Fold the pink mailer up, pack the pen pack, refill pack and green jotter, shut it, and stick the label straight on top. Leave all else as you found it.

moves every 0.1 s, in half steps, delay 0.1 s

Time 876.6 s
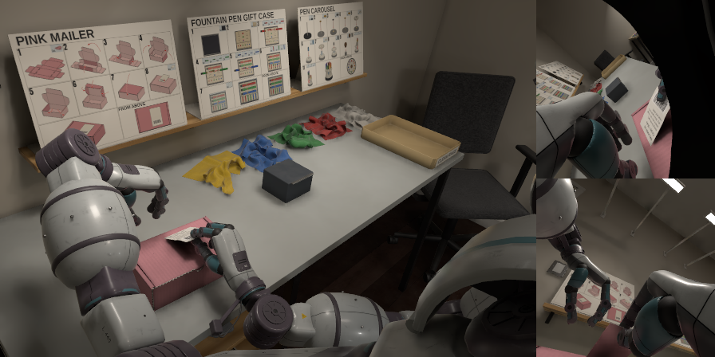C532 R477660438436532570498408540000t522549652i525565655m509556578e627685405 L447655449502598519424514436025t521465653i530419655m506419654e477642336

R508522493493498492500e511502498 L548498522484500497500
R507522495493500494500 L548496524482500498500
R505516495493500494500 L544508513486502499500
R500506498 L537528498
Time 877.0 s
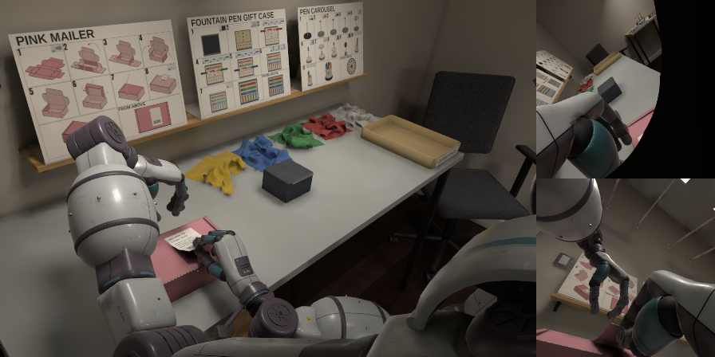C532 R479665436437540567493411546000t522549652i525565655m509556578e629686402 L459655454503600505424505435025t521465653i530419655m506419654e479640344

L530546486
L521546486
L516538491
L509530496
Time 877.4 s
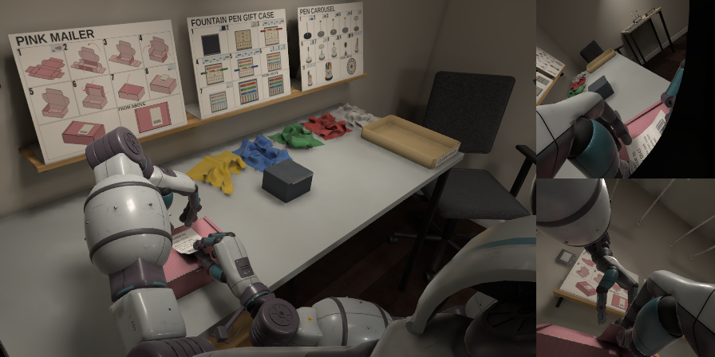C532 R479666436438541567492412546000t521549652i525565655m509556578e629686402 L465663452503600504424505435025t521465653i530419655m506419654e482646340

L505526497
L502524498
L500518500
L500518500
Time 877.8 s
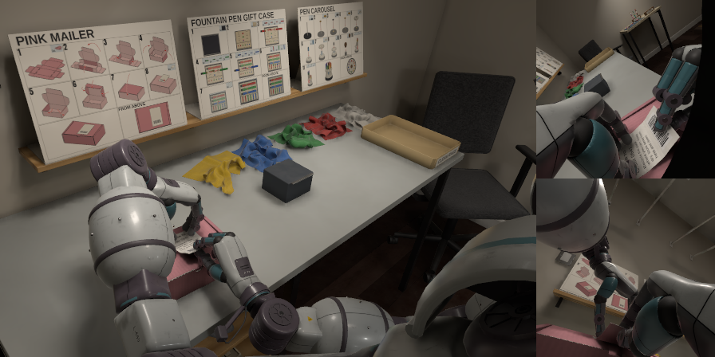C532 R479665436438541567492412546000t522549652i525565655m509556578e629686402 L466668451503600504424505435025t521464653i530419655m506419654e483648338

Rt503510497i502490496 L500516500498500498500t500501501
R500500500t503511497i502488496
Rt503512496i502487495
R500498500t502506498i501493498
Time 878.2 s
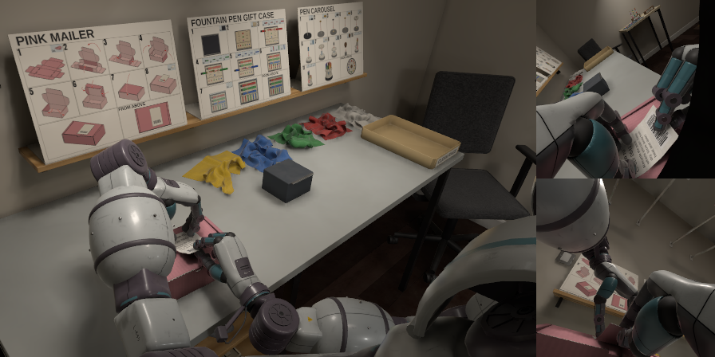C532 R479666436438541567492412546000t522550653i525565655m509556578e629686402 L466668451503600503424504435024t521463653i530419655m506419654e483648339

R502496502t500500499i500501500 Lt500503501
R502492502498500500500t500499500
R504492503
R504492503498498498500t499500500i500502500
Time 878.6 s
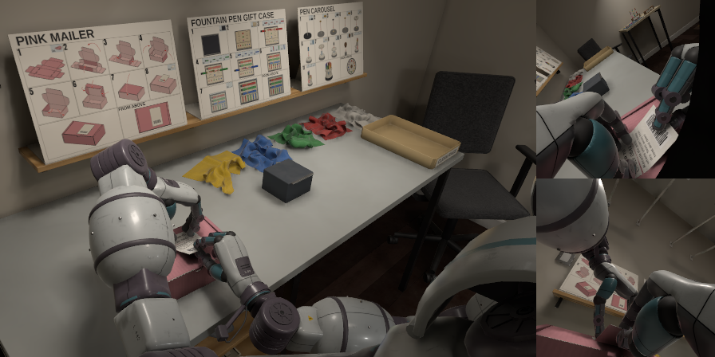C532 R479665436438541566492412547000t522547653i525565655m509556578e629686402 L466668451503600503424504435024t521463653i530419655m506419654e483648339

R504492503t499500499 Lt500504501
R502492502498500498500t498497499i499506500m500500501
R502492500t498492499i498510500m500499506
R504492501498500500500t498489499i498512500m500498509 Lt500505502
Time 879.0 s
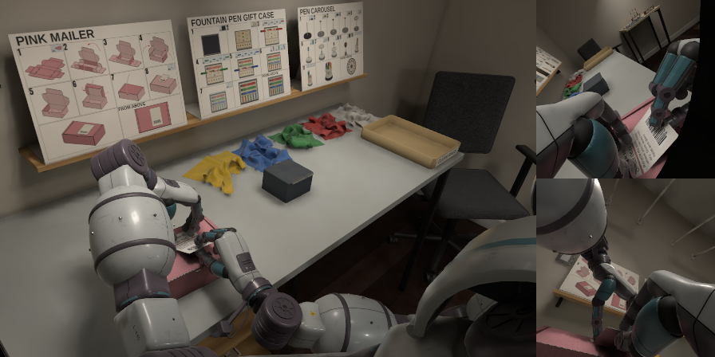C532 R480663437438543566490413548000t523542653i525569655m509556579e630686402 L466668451503600503424504435024t521463653i530419655m506419654e483648339

Rt498490499i499509500m500497507
Rt498494499m500500506
Rm500500506
Rt499501499m500501504 Lt500505501
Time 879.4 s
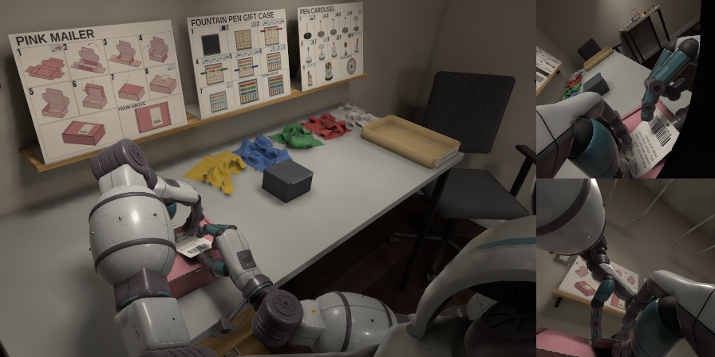C532 R480662437438543565490413548017t522529653i523579655m509554588e630686402 L466668451503600503424504435024t522464654i530419655m506419654e483648339

Rt499502499m500500503 Lt500506501
R503500495t499503500
R509500488t499504500
R512500482t499505500
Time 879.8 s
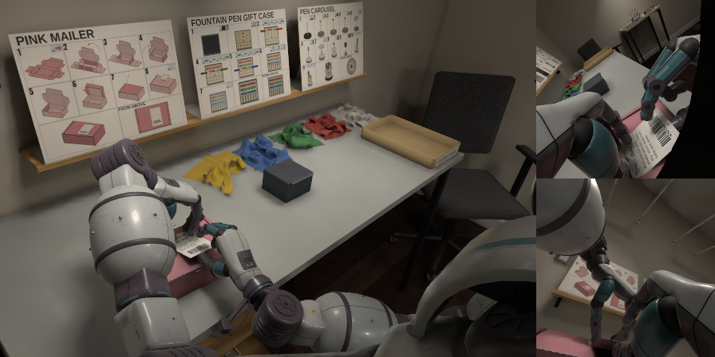C532 R480662437438543566491413548017t521530653i523580655m509554592e630686402 L466668451503600503424504435025t522464654i530419655m506419654e483648339

R514500480t499505500 Lt498506500
R517500479
R519500477t499504499 Lt496506500
R522500474t498504499e520502494 Lt495505501
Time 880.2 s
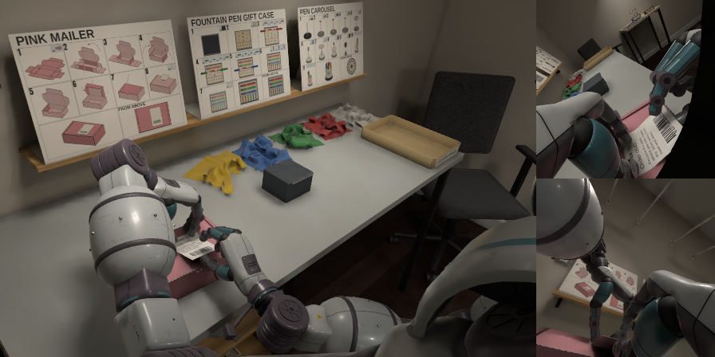C532 R483662433438543565490413548014t522533654i523580655m509554593e633687400 L466668451503600502424504435026t525466653i530419655m506419654e483648339

R524500474 L500516502t494504501
R516502481t499501500
R506504493 L500516502502500498500t495502500
L498516502t495501500
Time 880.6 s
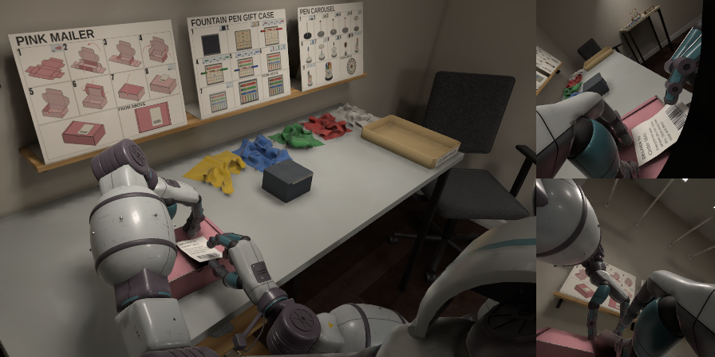C532 R488662428438543565490413548010t520536653i523580655m509554593e636687398 L466668450503600502424504435028t523468654i530419655m506419654e483648339

Rt501499500 Lt495500500
hold
R498502502t501498500 Lt494500500
hold
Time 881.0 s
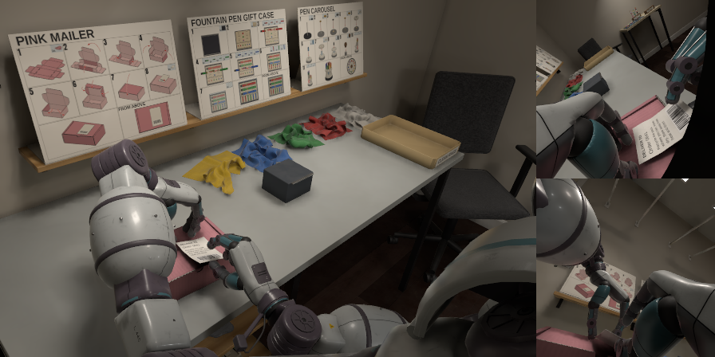C532 R488662428438543565490413548011t521536653i523580655m509554593e636687398 L466668450503600502424504435027t522467653i530419655m506419654e483648338

R495504503t501498501 Lt495499500
Lt495499500
hold
Lt495498500
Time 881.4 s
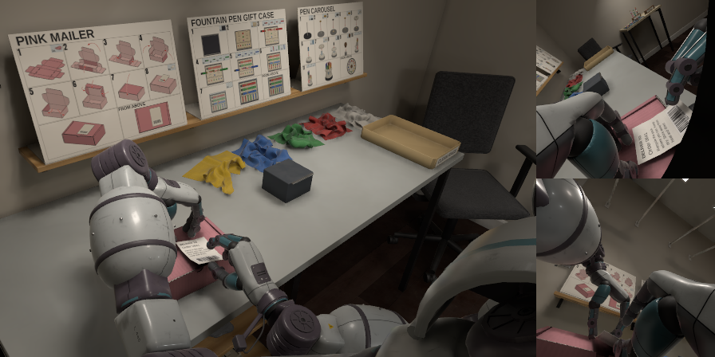C532 R487662428438543565490413548013t521533653i523580655m509554593e636687398 L466668450503600502424504435027t522466654i530419655m506419654e483648338

hold
Rt500502500i500499500 L499512504
Ri500496500 L499494504t494498499
L495474503
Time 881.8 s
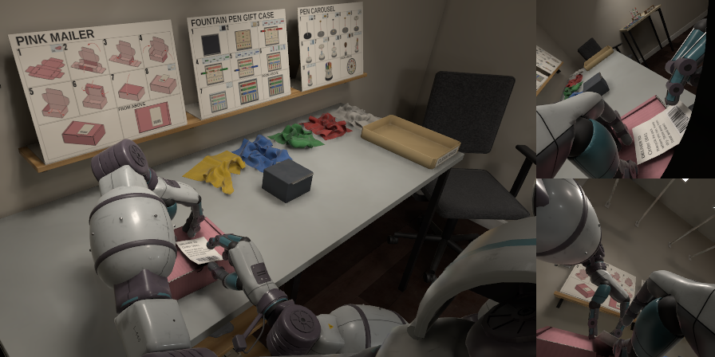C532 R487663428438543565490413548012t522534654i523580655m509554593e636688398 L466668450503600502424504435026t520466654i530419655m506419654e483648338

R500502500i501496500 L476458497508500500500t500499499
R501506494i501496500 L456460487514500501500t504500500
R502510492i501496500 L437474481520500502500t505501500
R501508494i500496500 L423484478524500501500
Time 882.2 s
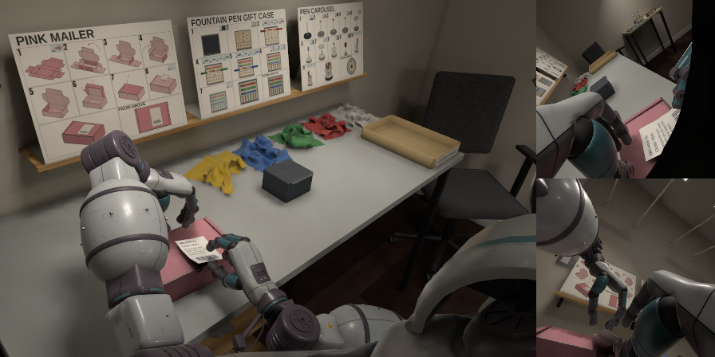C532 R487663428438543565490413548009t522535654i524574655m509554593e636688398 L460660449503599510424508435025t519464653i530419655m506419654e479645336

R501510496i500496500 L417490479524500501500
R501510496i500496500 L419492479524500503500
Ri501496500 L421490479524498503500
Ri501495500 L427490479522498503500
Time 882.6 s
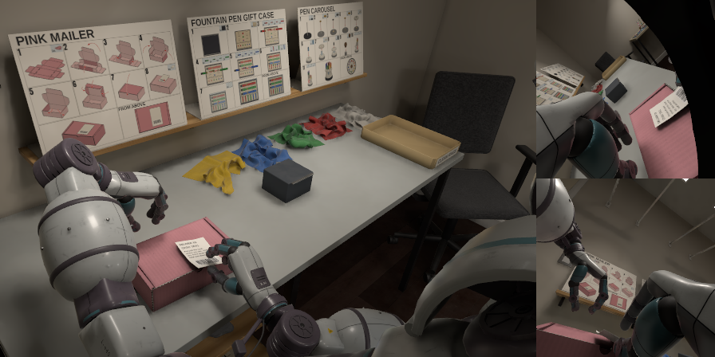C532 R487665427438543565490413548007t522535654i524570655m509554593e637688397 L444658446502597526424518438025t521465653i530419655m506419654e477645331

Rt500503499 L454494486514500503500
Rt500506499i500498499m500500499 L484500497
Rt500509498i500496498m500500496
Rt501510498i501495497
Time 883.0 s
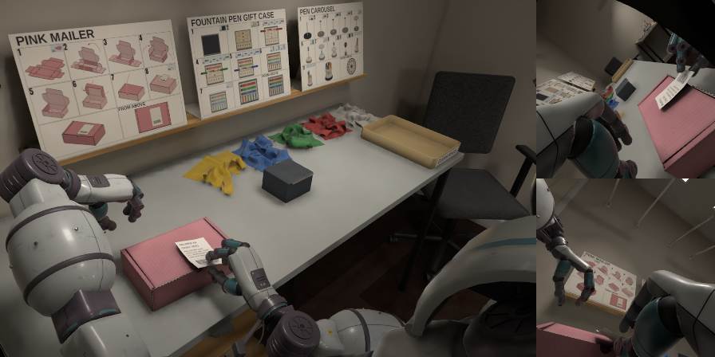C532 R487665427438543565490413548000t522539653i525565654m509554592e637688397 L433656444501593536424524440025t521465653i530419655m506419654e475644329

Rm500500496
Rt500505499i500496499m500500496
Ri500496499m500500496
Ri501495499m500500496 L500500500
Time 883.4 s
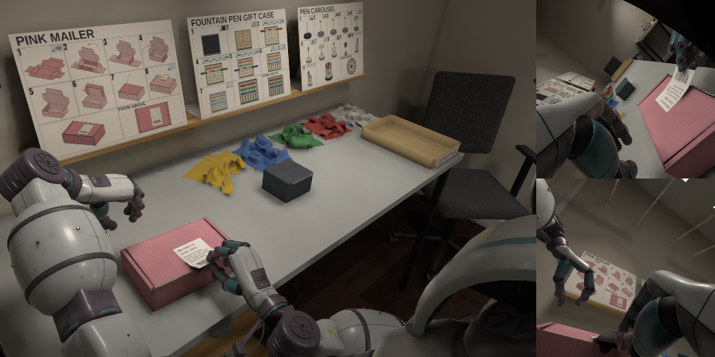C532 R488665427438543565490413548000t522545652i526563653m509554587e637688397 L434656444501593536424524440025t521465653i530419655m506419654e475644329

R500500498t501505499m500500496
R502500498i501495499m500500496
R502500498m500500496
Rt501506498i501494498m500501497
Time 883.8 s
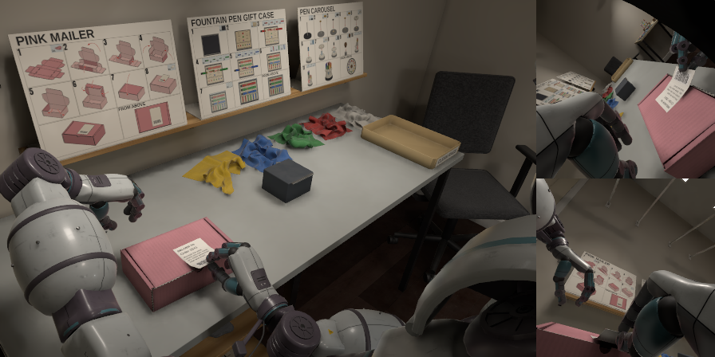C532 R488665426438543565490413548000t522545652i526562654m509554582e637688397 L434656444501593536424524439025t521465653i530419655m506419654e475644329

hold
Rm500501499
R498496500
R498486502504500503500
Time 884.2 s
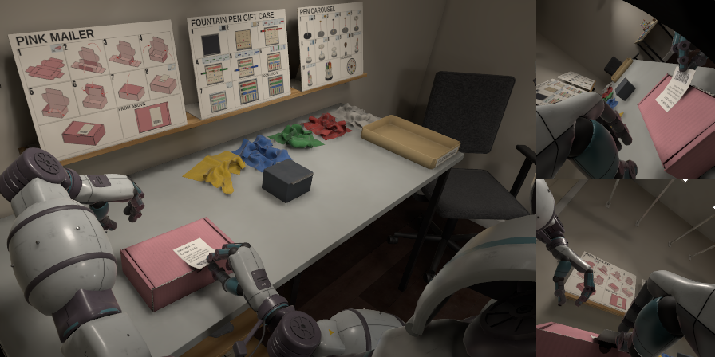C532 R488665426438543565490413548000t522545652i526561654m509555579e637688397 L434656444501593536424524439025t521465653i530419655m506419654e475644329

R495478503505500505500
R495478503505500505500
R495476503505502505500
R495474503507502506500
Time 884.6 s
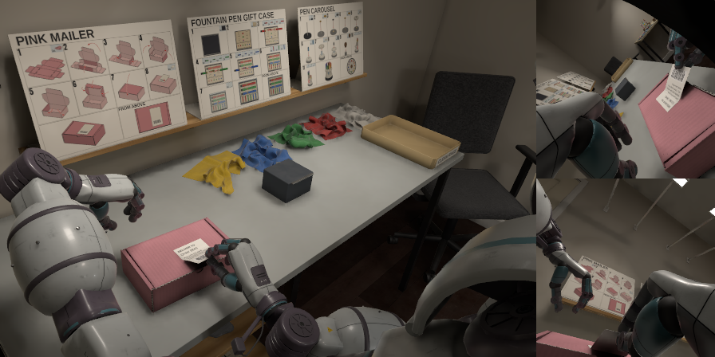C532 R487661427437540567493411546000t522545652i526561654m509556579e636687398 L434656444501593536424524439025t521465653i530419655m506419654e475644329

R490476508507500506500
R485478515507500506500e481494521
R481482523505502505500e477494522
R476486528505500505500
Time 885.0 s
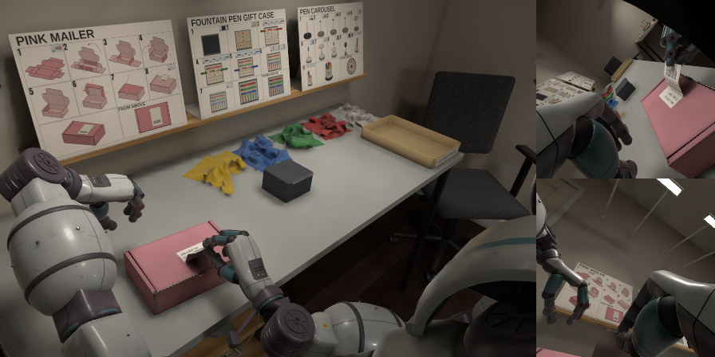C532 R484655430436533569497409541000t522545652i526561654m509556579e631686402 L434656444501593536424524439025t521465653i530419655m506419654e475644329

R474490529505500503500
R475490532504500503500
R476494528504500503500
R479502524504500503500
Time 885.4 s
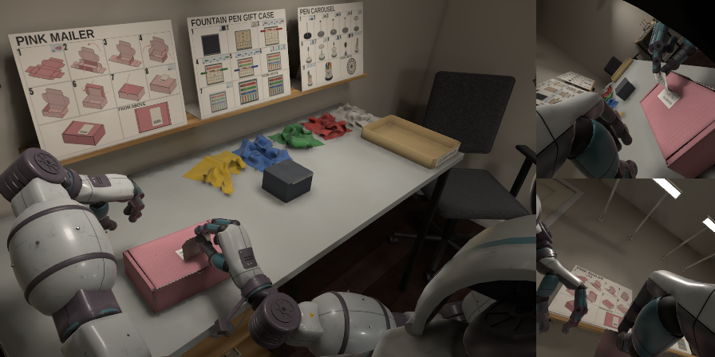C532 R479653436436530570499408538000t522544652i526562654m509556579e627685405 L434656444501593536424524439025t521465653i530419655m506419654e475644329

R486502518
R494502507
hold
hold
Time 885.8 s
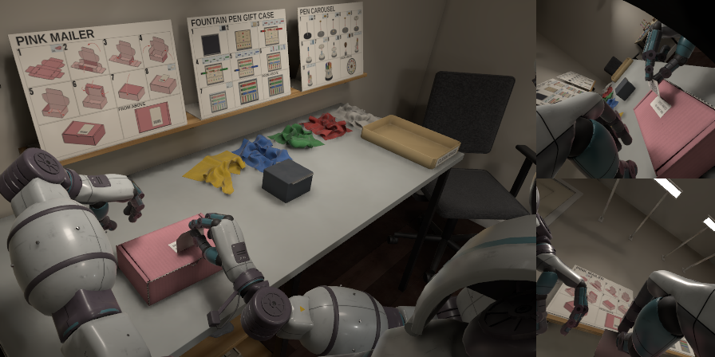C532 R476653439435528571500407537000t522544652i526562654m509556579e625685407 L433656444501593536424524439025t521465653i530419655m506419654e475644329

hold
L522512492
L544524487
L548530483
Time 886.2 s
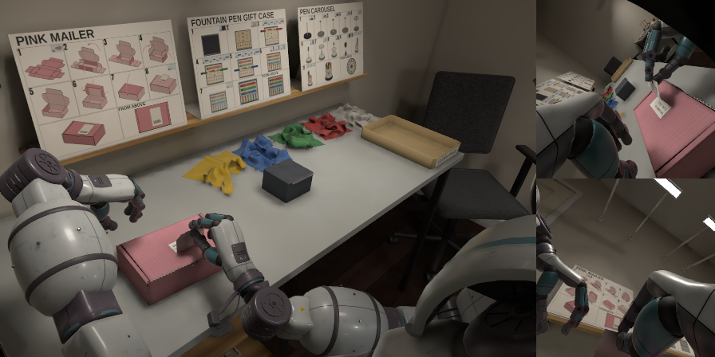C532 R476653439435528571500407537000t522544652i526562654m509556579e625685407 L437658443501593536424524439025t521465653i530419655m506419654e477647326

L538526485
L520528492
L507528497
L502526498
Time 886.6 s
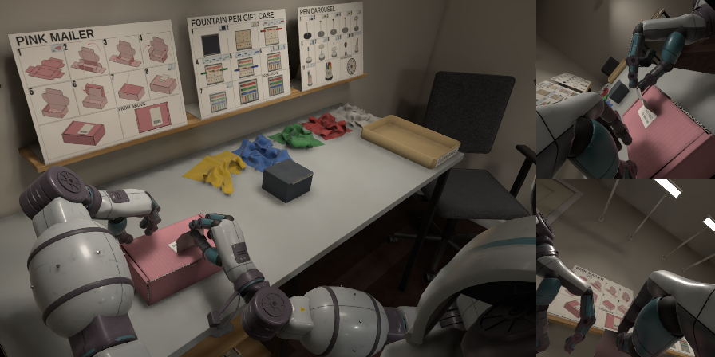C532 R476653439435528571500407537000t522544652i526562654m509556579e625685407 L443663441500593536424523439025t521465653i530419655m506419654e480652322

R500498500 L500524498
R496492499 L500514498
R494488501 Lt500501501
R493488503t502503500i500498500m500500501
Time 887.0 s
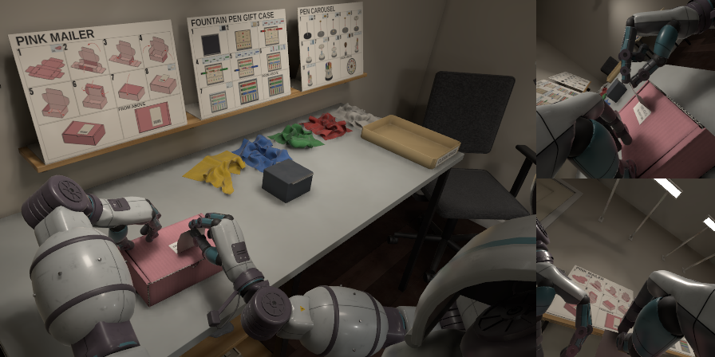C532 R476652439435528571500407537000t522545652i526561654m509556579e624684407 L444667440500593536424524439024t520464652i530419655m506419654e481653321

R495486503t502503500m500500503
R496484501t502504499i500497499
R498484500t502505499i501495498m500500501 Lt502503501
R500486500t502509498i501492497m500500499
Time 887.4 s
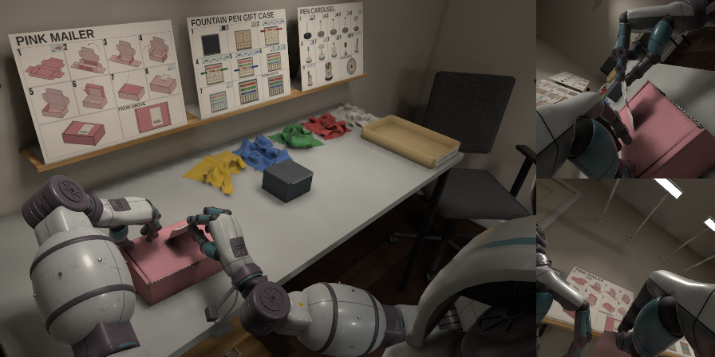C532 R475649439435528571500407537000t522545652i526561654m509555581e623684407 L444667440500593536424523439024t520463653i530419655m506419654e481653321

R500486502m500500498
R498484502e494496507 Lt502504501
R498484502
R500484500m500500499
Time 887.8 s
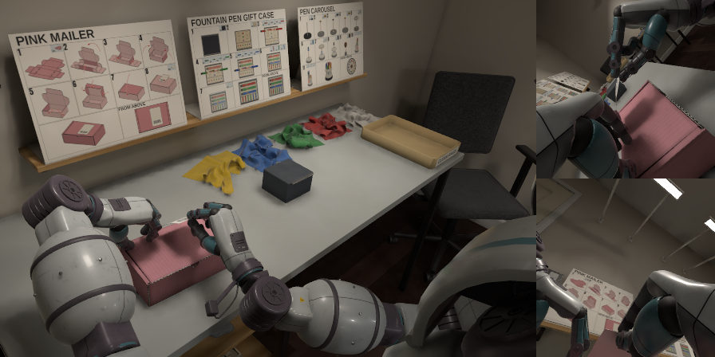C532 R475645439435528571500407537000t522546653i525562654m509556579e622684408 L444667440500593536424523439024t521464653i530419655m506419654e481653321

R500486500 Lt502504501
hold
hold
Lt502505501
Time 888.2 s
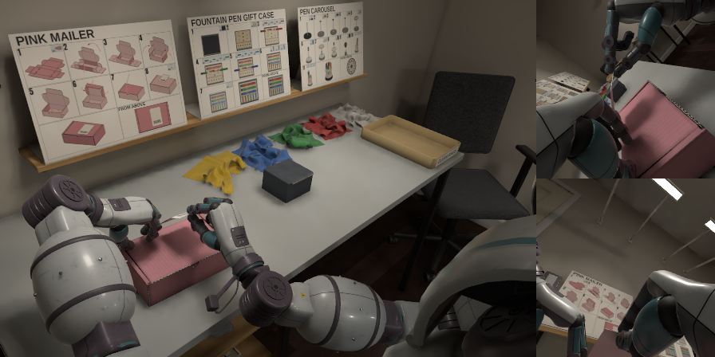C532 R475643439435528571500407537000t522546653i525562654m509555579e621684407 L444667440500593536424523440024t521464653i530419655m506419654e481653321

hold
L498506500t503505501
L490494498
L482480498t503505501
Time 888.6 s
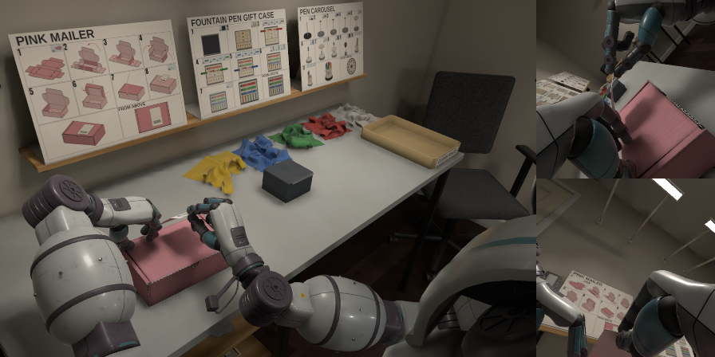C532 R475643439435528571500407537000t522546653i525562654m509555579e621684407 L444667440500593536424523440024t521464653i530419655m506419654e481653322

L473466503t501503500
L469460510t498498499
R497512504 L466462517t498497499
R494526507 L465466521
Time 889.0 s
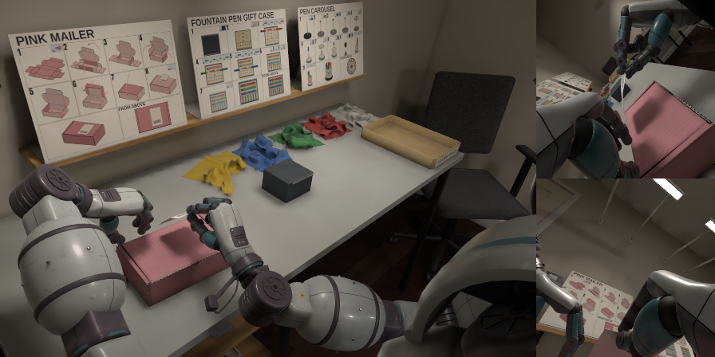C532 R475643439435528571500407537000t522546653i525562654m509555579e621684407 L437660441501593536424524440028t523467653i530419655m506419654e476646326

R492532509 L476480516t499498500
R492530509
R494530509
R494526507
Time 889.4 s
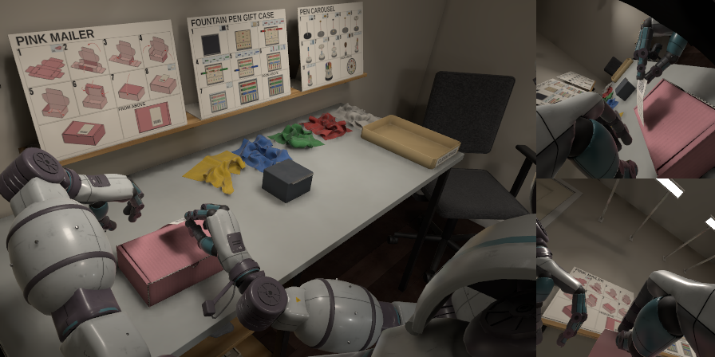C532 R473650441435528571501407537000t522546653i525562654m509555579e621684408 L433656444501593536424524440025t521465653i530419655m506419654e475643329

R497518504
hold
hold
hold
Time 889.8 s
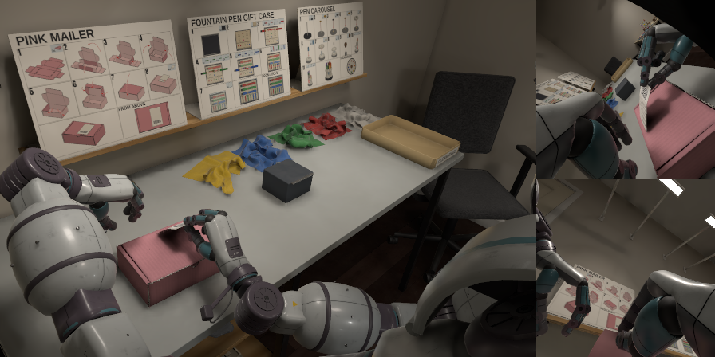C532 R473653442435528571501407537000t522546653i525562654m509555579e621684408 L433656444501593536424524439025t521465653i530419655m506419654e475643329

R502500498503502496500 L513500507494500499500t500504500i500496500m500496500
R504500499505502495500 L523498515490500500500t500507500i500494500m500493500
R507506497503500496500 L528496520488500500500t500506500m500494500
R507514495498498498500 L527498518486500499500i500497500
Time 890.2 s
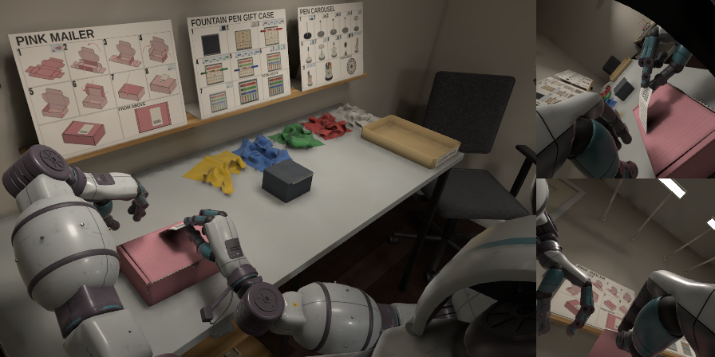C532 R473653442436528572499406535000t522546653i525562654m509555579e622684408 L437656446501595531424521438035t521469653i530415655m506414654e475642331

R508518491496500497500 L529498516486500499500
R506516491496500497500e509502498 L527498516488500500500
R506516491496500497500 L527498516488500500500
R505518495495500495500 L527498518486500499500
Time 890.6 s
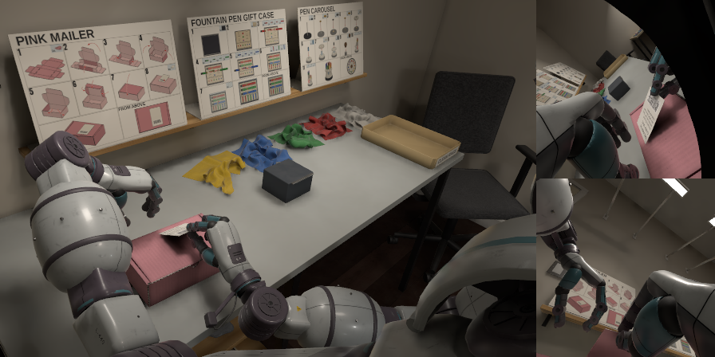C532 R475656440437530571497407537000t522546653i525562654m509555579e624684407 L442656449501597523424516437038t521471653i530413655m506413654e475641335

R505520495493500494500 L529496518486500499500
R505518497491500492500 L529498518488500498500
R503518496486500489500 L527498516488500498500
R500516498482500486500 L527498518488500500500
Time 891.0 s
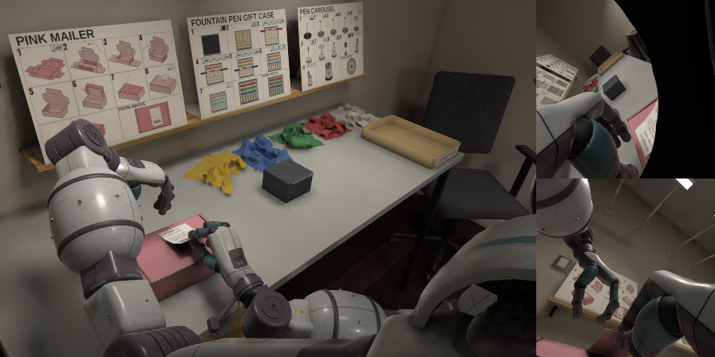C532 R476660439438536570493409541000t522546653i525562654m509555579e625685405 L448655452502599513424510435038t521471653i530413655m506413654e476639340

R498514500483500484500 L527496518488500500500
R498514502485500485500 L525500515488500500500
R500510502489500492500 L516500510492500500500
R500502500496500497500
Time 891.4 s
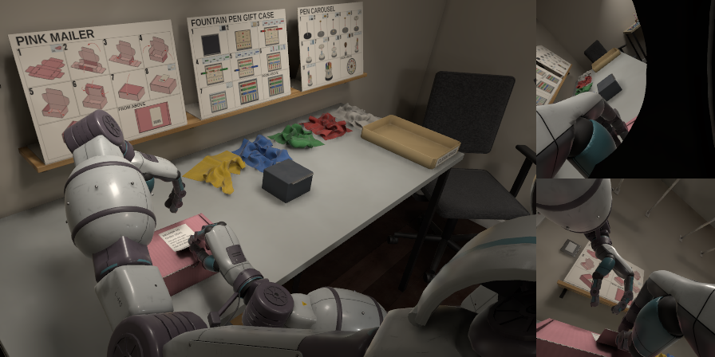C532 R476664439443551564483416552000t522546653i525562654m509555579e625686400 L454655455502600503424504435038t521471653i530413655m506413654e477636345

hold
hold
hold
hold
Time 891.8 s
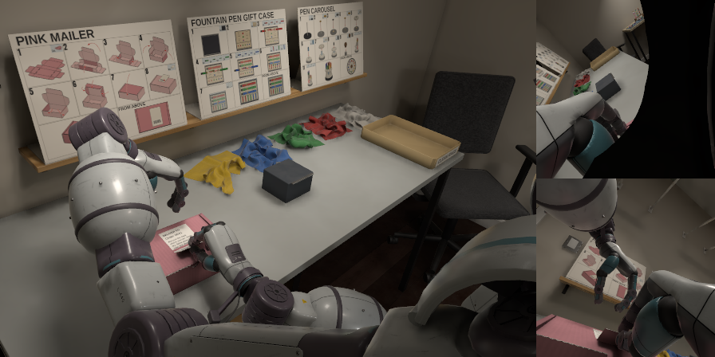C532 R476665439443553563482417553000t522546653i525562654m509555579e624686400 L455655455502600502424503435038t521471653i530413655m506413654e477636346

hold
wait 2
R502498500 L517520497
L534538495
R500498500 L538546494
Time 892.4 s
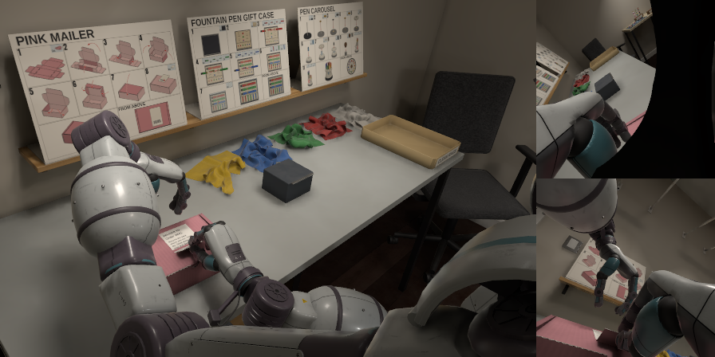C532 R476665439443553563482417553000t522546653i526561654m509555579e625686400 L458659455502600502424503435038t521471653i530413655m506413654e479639344

L530540494
L519536496
L509530498
L502526498
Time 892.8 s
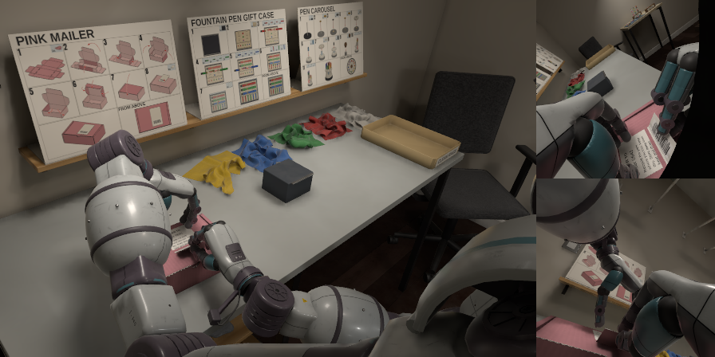C532 R476664439443553563482417553000t522546653i526561654m509555579e624686400 L463667454502600502424503435038t521471653i530413655m506413654e481644342

L500524498
L500516498
L500512498
L505500495
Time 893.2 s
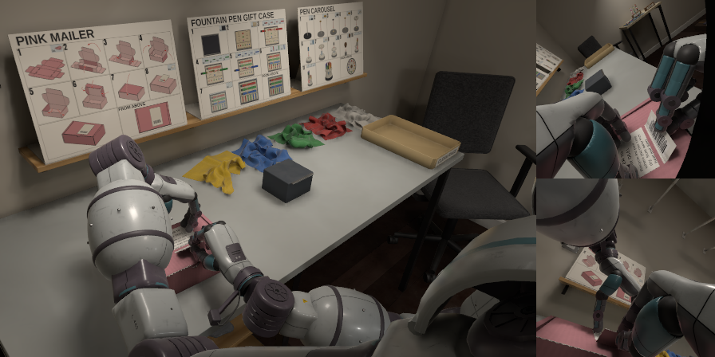C532 R476664439443553563482417553000t522546653i526561654m509555579e624686400 L463668453501600502424502435038t520471653i530413655m506413654e482645341

L511488488
L517488479t502500500
Rt501508498i502491497 L522498474t501500500
L516516481
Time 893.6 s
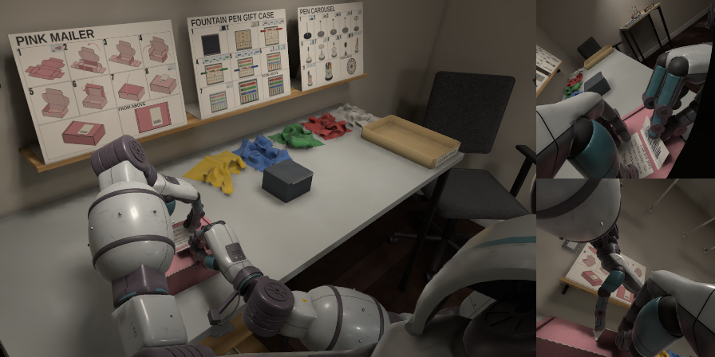C532 R476664439443553563482417553000t522546653i526561654m509555579e624686400 L467667449502600502424503435038t522471653i530413655m506413654e482648337

L506522493
L500516498
Lt499500500
L500514500
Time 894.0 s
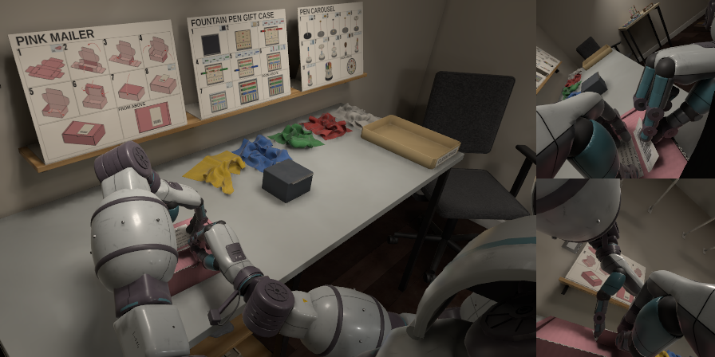C532 R476664439443553563482417553000t522545653i527560654m509555579e624686400 L467668448501600502424502435038t521471653i530413655m506413654e483649336

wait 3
Lt501501501
hold
R498502502
hold
